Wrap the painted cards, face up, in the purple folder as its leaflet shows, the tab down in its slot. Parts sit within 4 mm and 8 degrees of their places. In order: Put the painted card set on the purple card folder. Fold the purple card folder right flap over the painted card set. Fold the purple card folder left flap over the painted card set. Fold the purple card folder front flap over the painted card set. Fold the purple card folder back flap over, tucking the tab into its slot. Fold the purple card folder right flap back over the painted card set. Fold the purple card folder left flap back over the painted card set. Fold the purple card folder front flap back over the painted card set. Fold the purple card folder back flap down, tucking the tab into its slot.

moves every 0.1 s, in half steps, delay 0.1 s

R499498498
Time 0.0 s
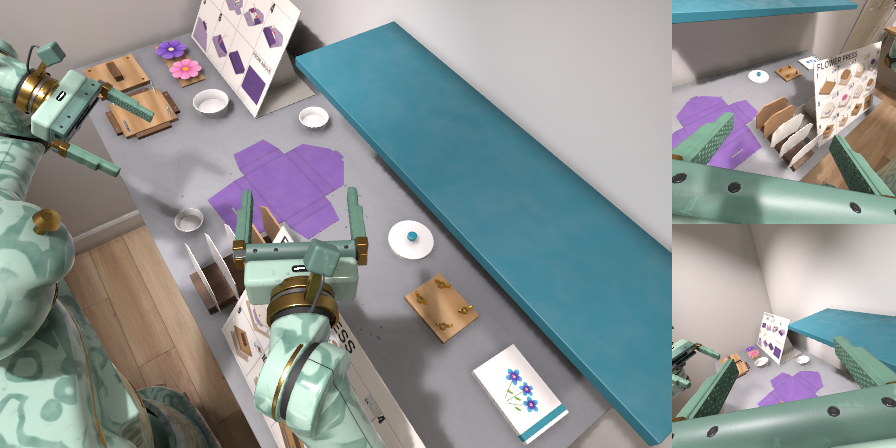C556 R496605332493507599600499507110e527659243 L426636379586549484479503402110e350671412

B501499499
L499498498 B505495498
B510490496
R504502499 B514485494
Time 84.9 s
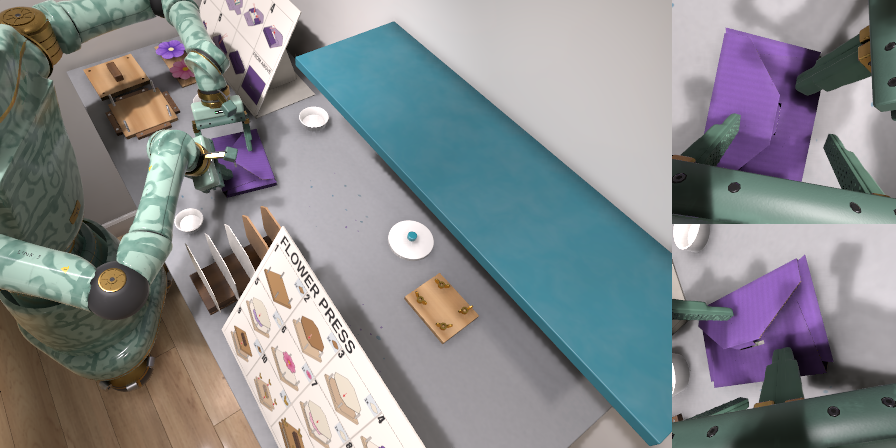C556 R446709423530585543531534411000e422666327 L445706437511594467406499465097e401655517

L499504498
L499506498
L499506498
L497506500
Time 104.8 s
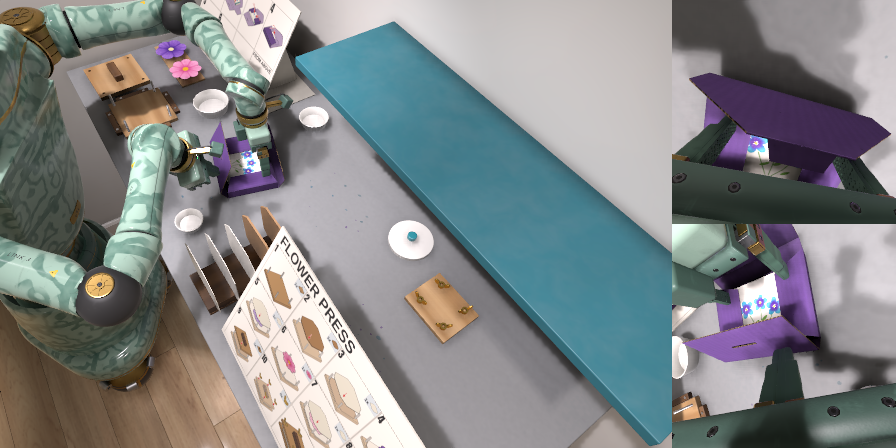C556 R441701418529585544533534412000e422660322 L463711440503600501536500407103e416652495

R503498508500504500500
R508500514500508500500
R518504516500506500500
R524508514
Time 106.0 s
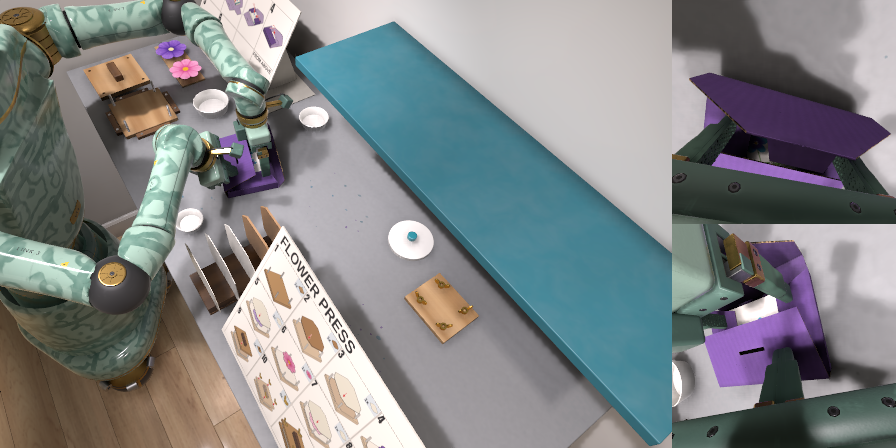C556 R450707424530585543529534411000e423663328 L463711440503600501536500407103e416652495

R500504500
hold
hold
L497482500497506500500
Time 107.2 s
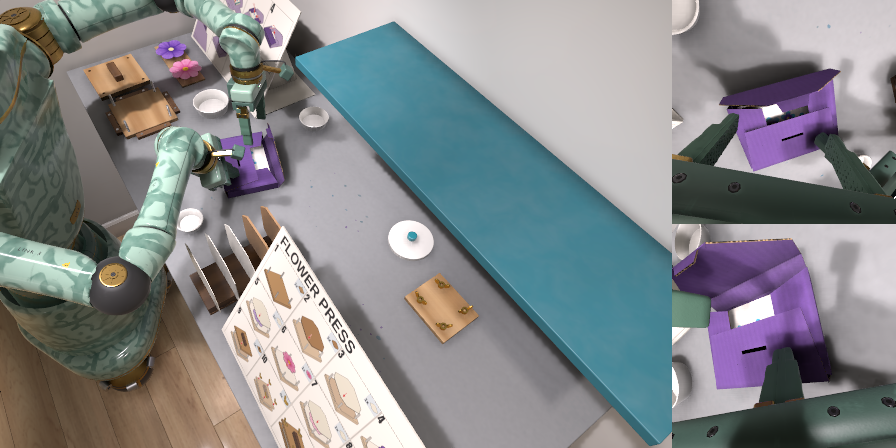C556 R450708424531585543529534411000e423664329 L462691444505597478479480404100e409645508

R500502500 L506494508486568483500
L508500504487568480500
L507502502486566478500
L501510494487562477500
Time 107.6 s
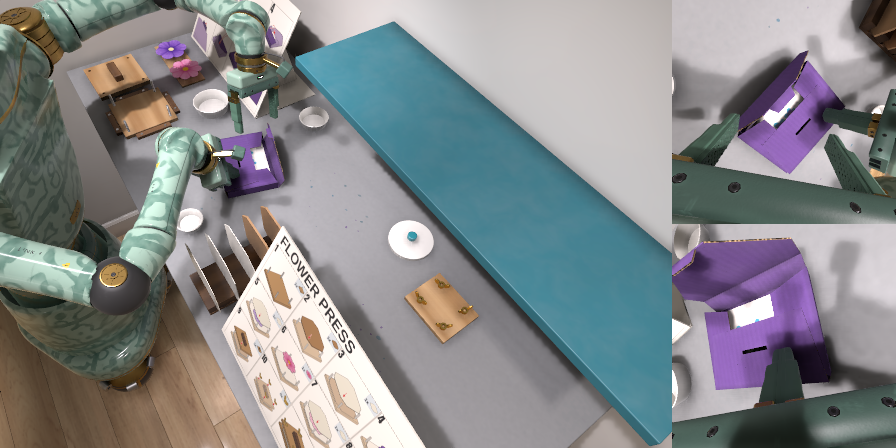C556 R450709424531585543529534411000e423664329 L463689446503594466431477431099e406646511

L492518486491556479497
L483522478502544486500
L473520475509530493500
L464514477508514497500
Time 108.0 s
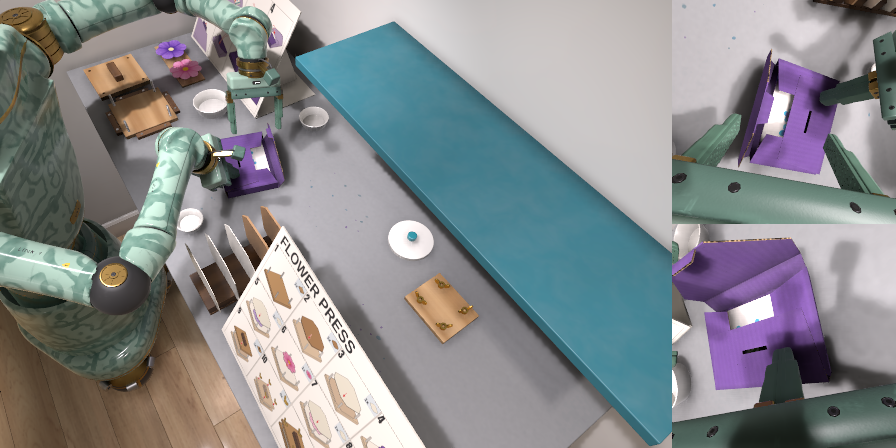C556 R450709424531585543529534411000e423664329 L462692444501592461407487467096e406649511

L457510480505502496500
L455512484504498495500
L458518485502498493500
L465524487502498493500
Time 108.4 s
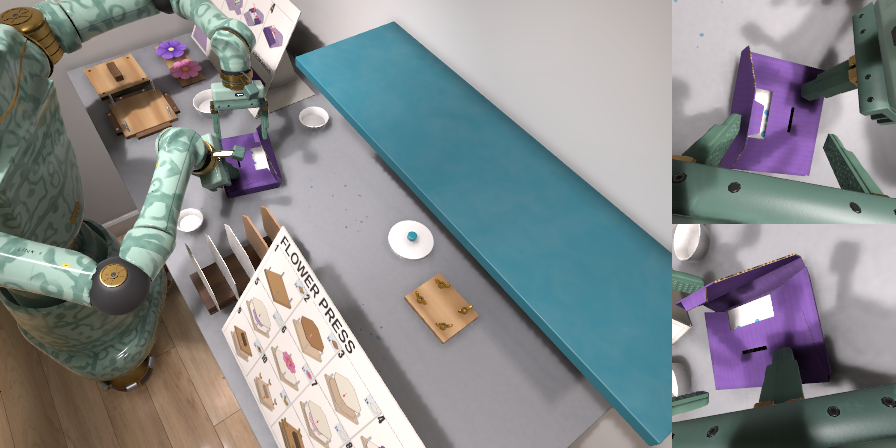C556 R450709424531585543529534411000e423664329 L453695439502594465404492472096e405649513

L471526489502496493500
L478526492502496493500
L485526494502498493500
L489522496502498493500
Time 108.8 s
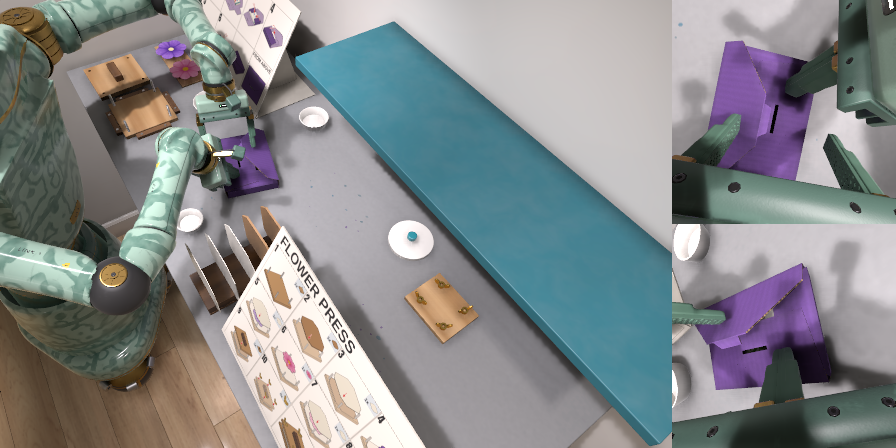C556 R450709424531585543529534411000e423664329 L447701437509594467405498469096e403652515

L493518498501498494500
L496512498499498496500
L499510498500498497500
hold
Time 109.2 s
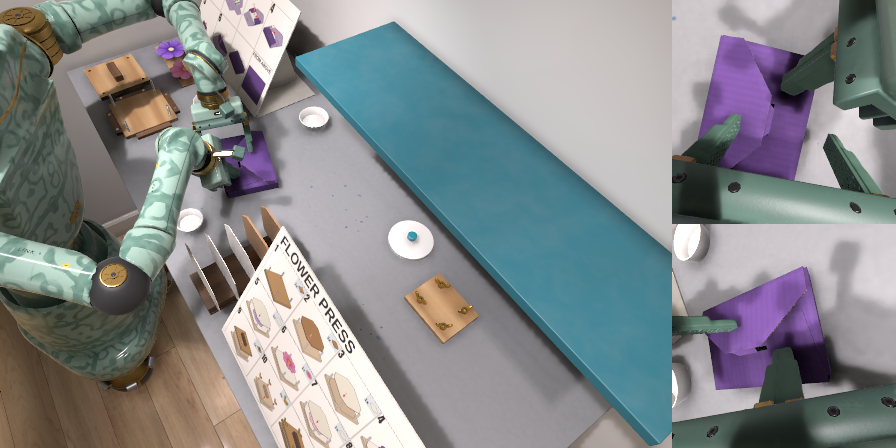C556 R450709424531585543529534411000e423664329 L445705436514594468405503468096e402655516

hold
hold
R500502500
R497504500
R494504499
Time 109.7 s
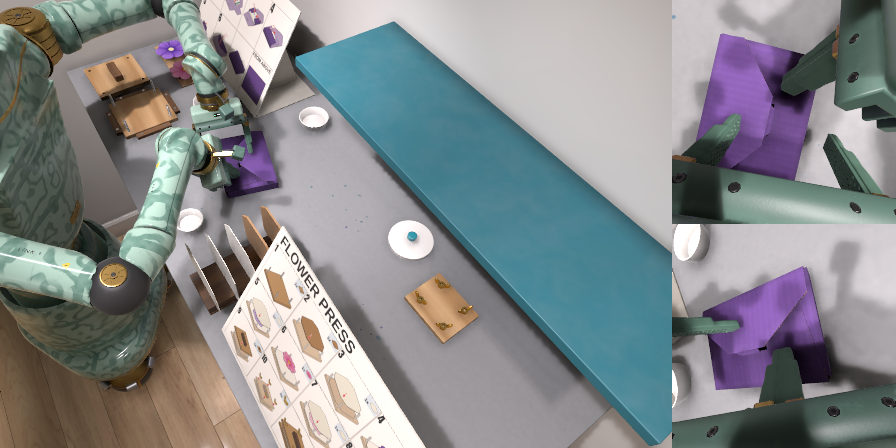C556 R450709424531585543529534411000e423664329 L445706436514594468406503467096e402655516

R493504498
R494504499
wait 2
R494504499
L498502501
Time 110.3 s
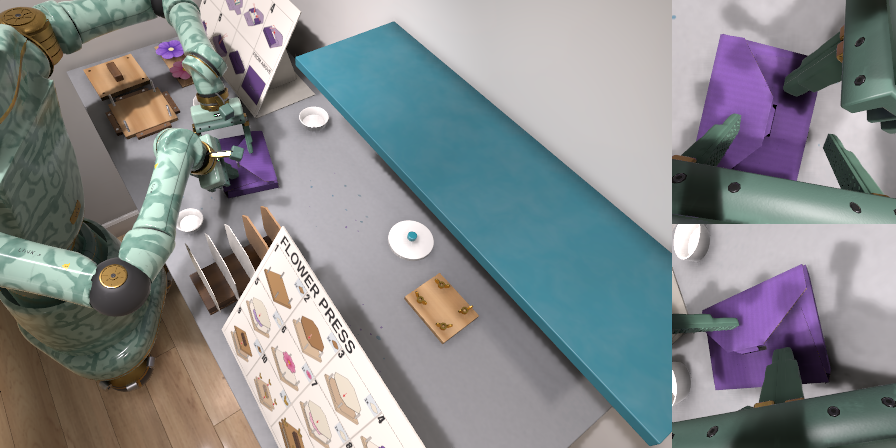C556 R450709424531585543529534411000e423665328 L445706436514594468406503467096e402655516

hold
L497504500
L499504498
L499504498
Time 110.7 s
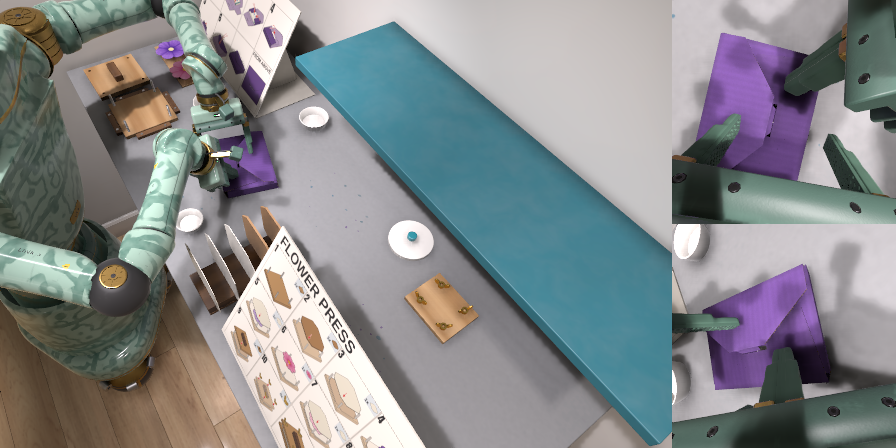C556 R450709423531585543529534411000e423665328 L445707436514594468406503467096e402655516

L500504500
L498504501
hold
hold
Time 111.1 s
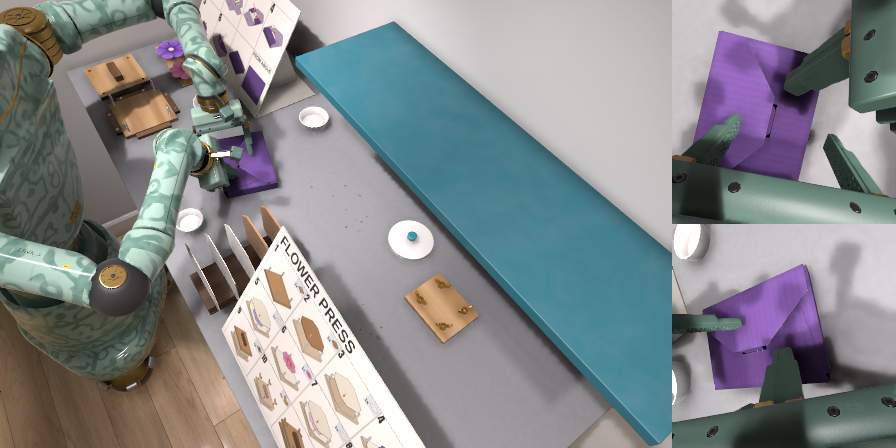C556 R450709423531585543529534411000e423665328 L445708436514594468406503467096e402656516

L499500498
R496504498
hold
R497502500
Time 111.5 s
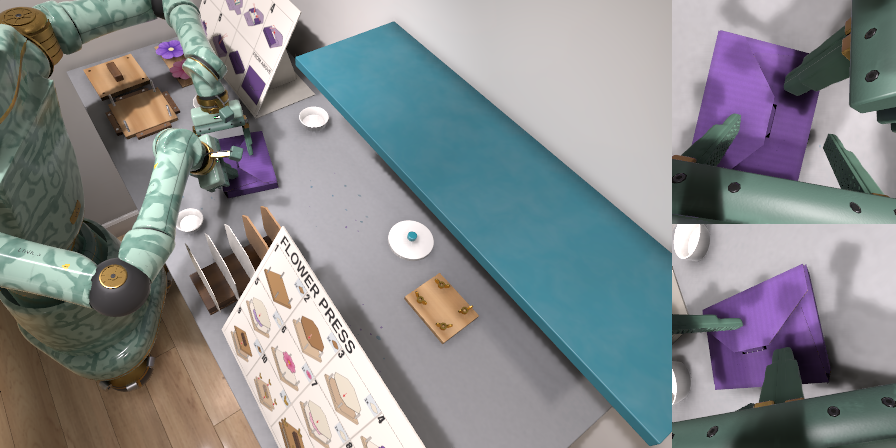C556 R450709423531585543529534411000e423665328 L445708436514594468406503467096e402656516

R500502500 L500500500
R504502502
R507502502 L501502502
R507502502 L503502500
R507502502 L504500502
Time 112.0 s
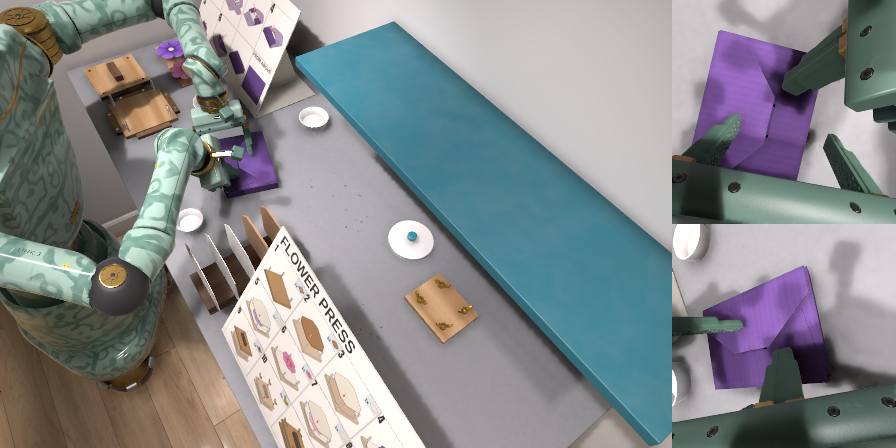C556 R450709424531585543529534411000e423664329 L445708436514594468406503467096e402656516

hold
hold
hold
L500502500
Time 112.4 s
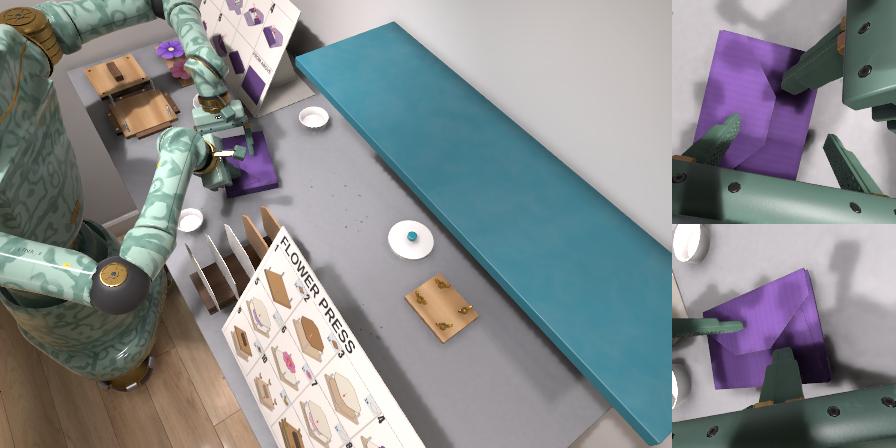C556 R451709424531585543529534411000e423664329 L446708436514594468406503467096e402656516

hold
L500504500
L501504502
L503504500
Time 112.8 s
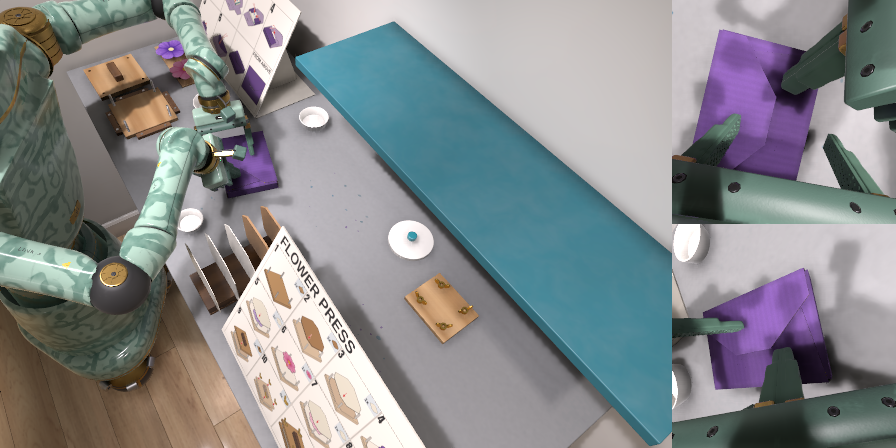C556 R451709424531585543529534411000e423664329 L446708436514594468406504467096e402656516

L503506500
hold
hold
hold
R498486497 L500490503
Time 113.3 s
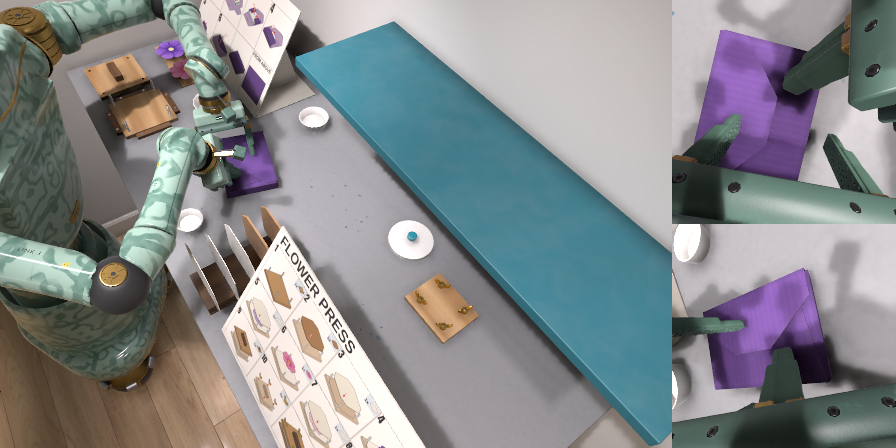C556 R451709424531585543529534411000e423664329 L446708436515594469406504467095e402656516

R494468489498500501540 L496472508501498502506
R484450469493492501540 L486454521503486498500
R474444447484484499540 L475444537504470495507
R470442435480480500540 L470442549504460492500
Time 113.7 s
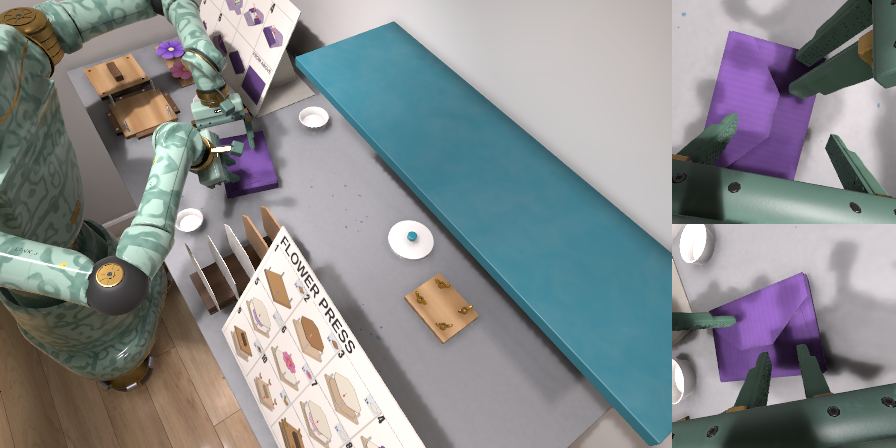C556 R450703421529586541531532411040e423660326 L445703439517594470407505463101e400653518

R470448435480480503540 L469446552505458491500
R475460446484484502530 L475458542505466494500
R483472462488490501500 L482472529503476498500
R492486481494494502500 L491486515502488499500
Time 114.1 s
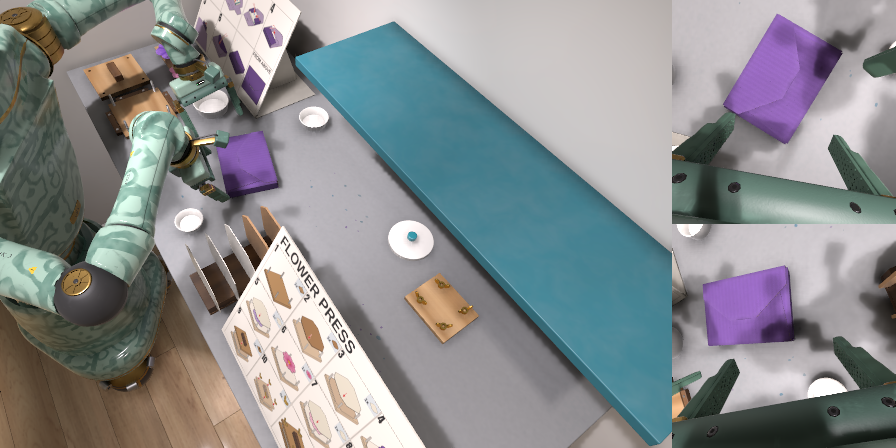C556 R443692407524591533543521412110e421648317 L439692449530593480422511438108e392648525

R496496495
L498500501
hold
hold
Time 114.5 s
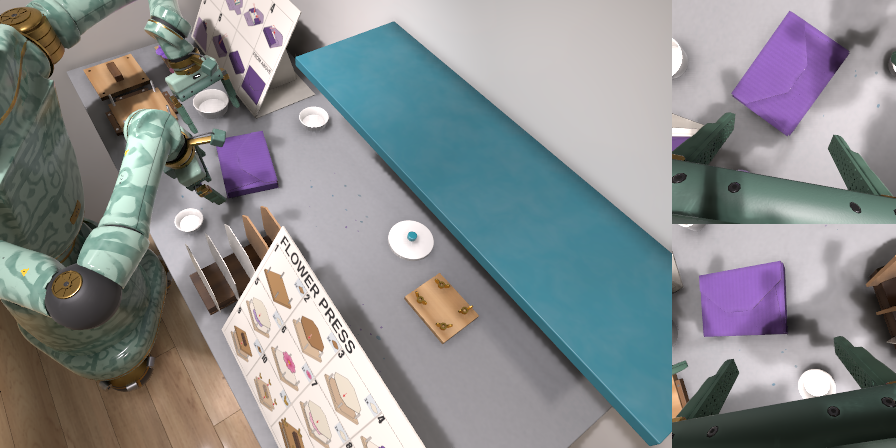C556 R442690405522592532546519413110e421646316 L438690451531593482426512434108e390647526

hold
hold
hold
hold
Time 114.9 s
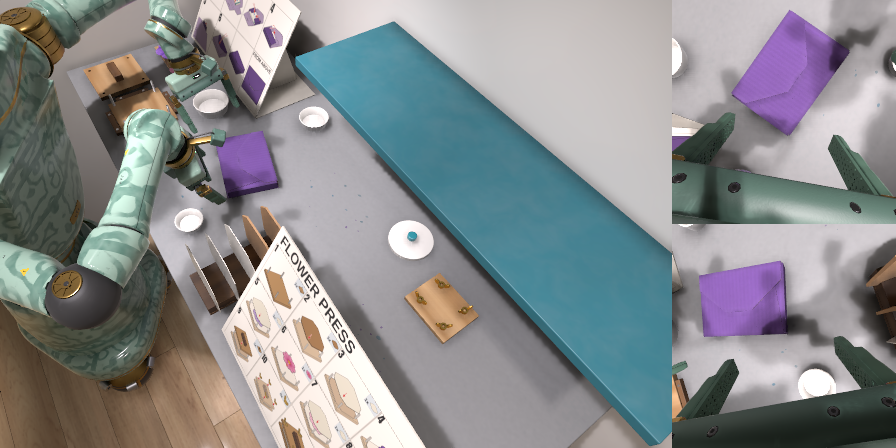C556 R442690405522592532545519413110e421646316 L438690451531593482426512434108e390647526

hold
hold
hold
hold
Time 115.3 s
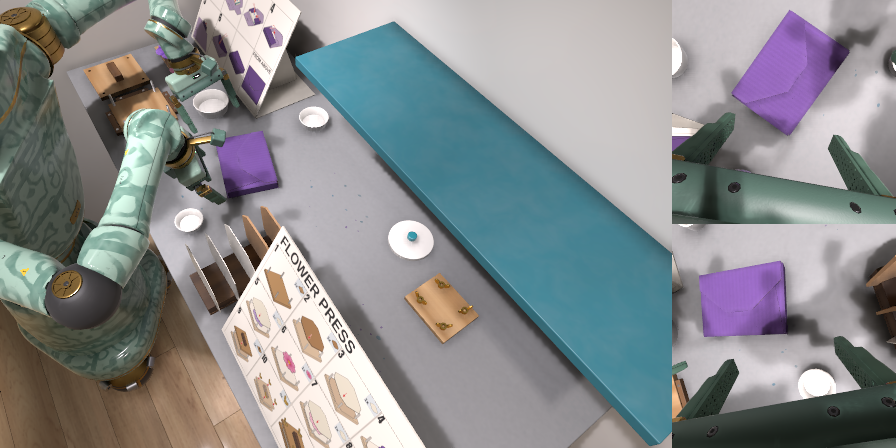C556 R442690405522592532545519413110e421646316 L438690451531593482426512434108e390647526

done
